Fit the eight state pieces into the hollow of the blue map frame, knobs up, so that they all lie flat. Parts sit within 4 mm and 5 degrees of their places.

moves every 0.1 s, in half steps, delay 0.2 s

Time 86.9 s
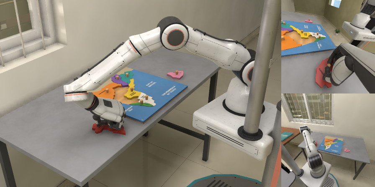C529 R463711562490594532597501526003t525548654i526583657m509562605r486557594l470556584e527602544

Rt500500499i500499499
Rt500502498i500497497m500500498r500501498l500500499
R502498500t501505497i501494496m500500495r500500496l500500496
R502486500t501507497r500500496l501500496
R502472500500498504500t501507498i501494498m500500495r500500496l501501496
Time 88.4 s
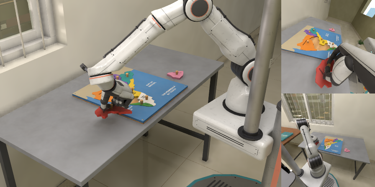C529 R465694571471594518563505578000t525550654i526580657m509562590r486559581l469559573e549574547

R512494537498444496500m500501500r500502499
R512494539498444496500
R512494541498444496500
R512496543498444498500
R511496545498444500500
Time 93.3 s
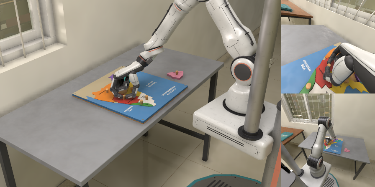C529 R476710615494595469400496508003t525548654i526581657m509564589r486561579l469559572e563573594

Rt500495500i499505500m500500501r500500501l500500501
Rt500493500i499509500m500499507r500499502l500499502
Rt500495500m500497510r500497509l501497508
Rt500498500m500498511r500498506l501498505
Rm500500508r500496506l501498507
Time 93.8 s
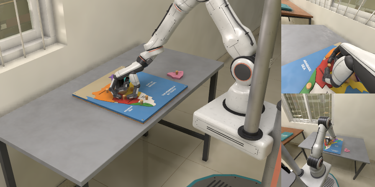C529 R476710614494595469400496508013t524542654i525590657m509562596r486559583l469558575e563573594

R502492500m500501506r500498505l501499506
R502480500
R504464502502498502500r500500503
R508446505502496500500r500501502
R516438516504494498500r500501502l500500501
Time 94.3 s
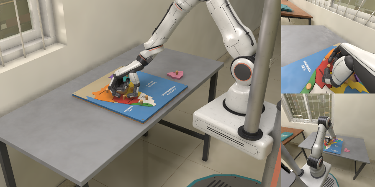C529 R476706615493595470400495507014t524542654i525592657m509562605r486556592l470556584e565571592

R529440531508490499500
R545456547512484499500
R560476559514480499500
R568490565516476500500
R573496572518474500500
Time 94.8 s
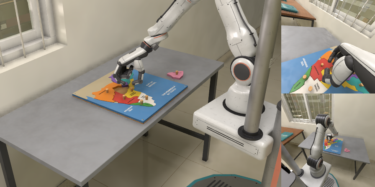C529 R486694625496598478400495496014t524542654i525592657m509562605r486557594l470556585e574566590

R577500574520472500500
R579500575520472500500
R580500577522474502500
R578498577522474504500
R579498575520474504500
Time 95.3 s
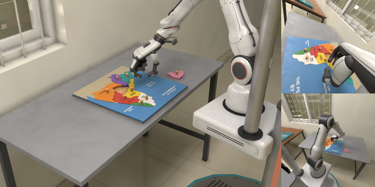C529 R506693646497600496404496471014t524542654i525592657m509562605r486557594l470556585e581566596

R579500575520474504500
R576500576519474506500
R578500577519472506500
R578500577519474508500
R577500574519474510500
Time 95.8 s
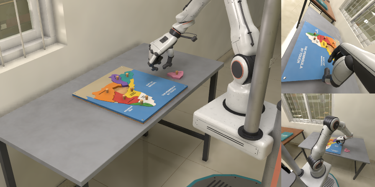C529 R529693670489598515416498446014t524542654i525592657m509562605r486557594l470556585e588569604

R571508568517476508500
R564520561515480508500
R549532547511484507500
R533540532508490503500
R516538516506494501500
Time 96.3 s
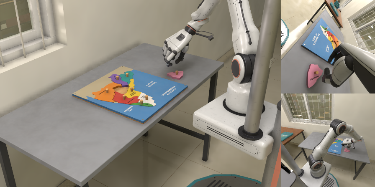C529 R544697685477594524427499431014t524542654i525592657m509562605r486557594l470556585e595575615

R508528505
R504514500
hold
hold
hold
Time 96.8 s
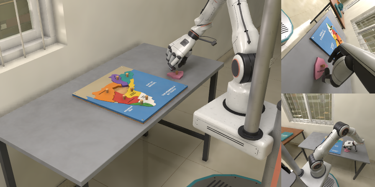C529 R546703688476594525429501429014t524542654i525592657m509562605r486557594l470556585e595579619

hold
hold
R498500496
hold
hold
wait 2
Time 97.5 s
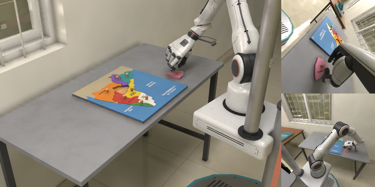C529 R546704688476594525429501429014t524542654i525592657m509562605r486557594l470556585e595579619

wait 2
R502508496
R502520496
R502526496498500500500
R502526498t500503500i500497499
R502520498t500505500i500494499
R500512498i500495500
Ri501495500
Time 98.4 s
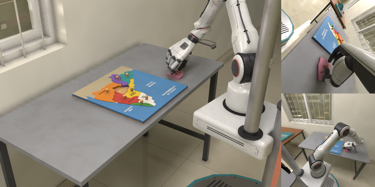C529 R546710688476594524429500429012t525543654i525590657m509562605r486557594l470556585e595582622

Rt500502500i501495500
Rt500502500i501495500
Rt500503500i500495500
Rt500504500i500495500
Rt500499500i500499500
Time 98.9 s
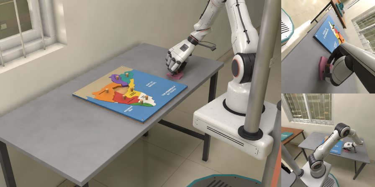C529 R546711688476594524429500429003t525548654i526582657m509562605r486557594l470556585e595582622

Rt500501499i500498498m500500499r500500499l501500499
Rt501504497i501495496m500500496r500500496l501500496
Rt501507497i501493496m500500495
R502488498502500500500m500500495r500500496l501501496
R500474498504500500500t500507498i501494498m500500496r500500496l501501496
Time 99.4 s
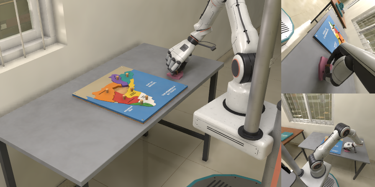C529 R546711688476594524429500429001t525549654i526580656m509562602r486557591l470556582e595582622

R496454496506504501500m500500496r500500496
R489442491508510501500m500500496r500501496l500501497
R479440486508520501500t501507497i501493497m500500496r499501496l500501497
R468448479504530500500m500500496r499501496l500501497
R457466473500538502500m500500496r499501496l500501497
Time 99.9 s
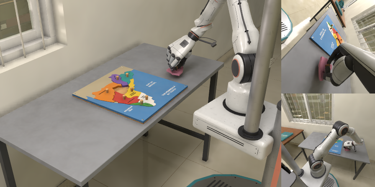C529 R545700687477592531425504434000t524549654i526580656m509562595r486557585l470557577e595573612

R447480468500544500500
R440490461500548500500m500501497r500502498l500501498
R434494459498552500500
R430496456498554500500
R426496456500554500500m500501499r499502499
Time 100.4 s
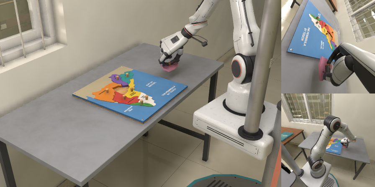C529 R532694679491592537405504468000t524549654i526580657m509563590r486559580l469559573e591564596

R426496454502552500500
R424496454502552500500
R423496452504552500500
R425498452504552500500
R426496454504550502500
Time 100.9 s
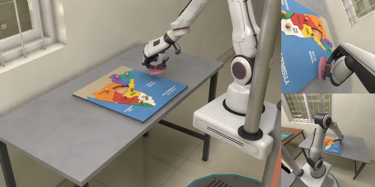C529 R512694668510593536402503519001t524550654i526580657m509564589r485561579l469559572e583560584

R420492457504552504500
R424494458506552505500
R428498456506552505500
R430500458505552507500
R436502461503552508500
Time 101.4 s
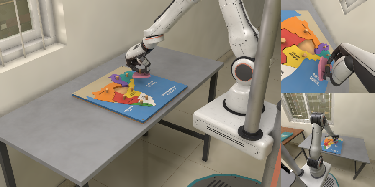C529 R493694655524593529423500563001t524550654i526580657m509564589r485561579l469559572e569564579

R441504464503550508500
R447506468503546506500
R457512473501540506500
R468518479502532504500
R479524486500522502500
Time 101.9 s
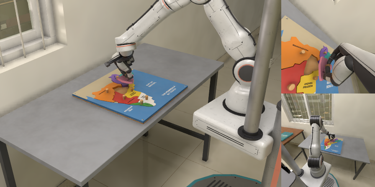C529 R476695645528594518460494591001t524550654i526580657m509564589r485561579l469559572e552574576

R489528493498512498500
R496526498
R500520498500500498500
R502510500500500500500
hold
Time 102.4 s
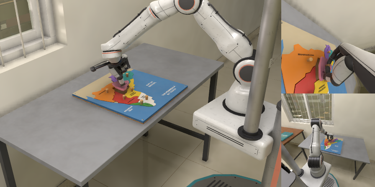C529 R472703642531594514474495596001t524550654i526580657m509564589r485561579l469559572e544581577

hold
hold
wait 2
R504496500
hold
hold
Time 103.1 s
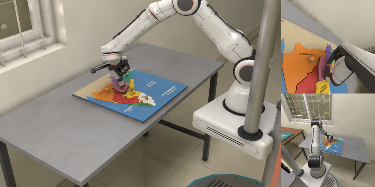C529 R472703642531594513474495596001t524550654i526580657m509564589r485561579l469559572e544581577

R502498502
hold
R502498500
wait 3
R502500500502500500500
R502504498504498500500
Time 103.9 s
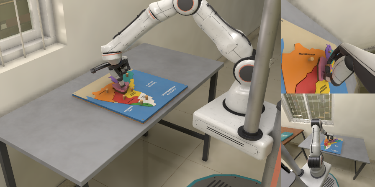C529 R472703642531594513474495596001t524550654i526580657m509564589r485561579l469559572e544581577

R504508496506498499500
R504510498
R502510500
R502508502
R502508500
